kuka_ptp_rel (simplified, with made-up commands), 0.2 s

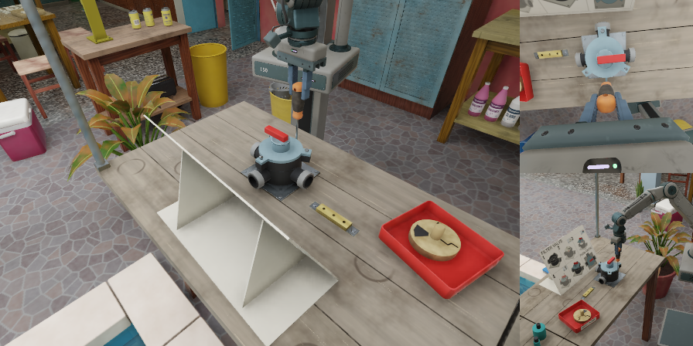R joints -7 38 37 85 -24 65 61, 549 286 232, -1 0 -100, -24 -97 0, 30. Torso joints 592. Camera 1201 612 581, -63 -44 -65, -55 83 -3

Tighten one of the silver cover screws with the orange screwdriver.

PTP_REL {A1 0.10, A2 -0.33, A3 0.21, A4 0.28, A5 0.05, A6 0.01, A7 -0.34}
GRIP(24.3)
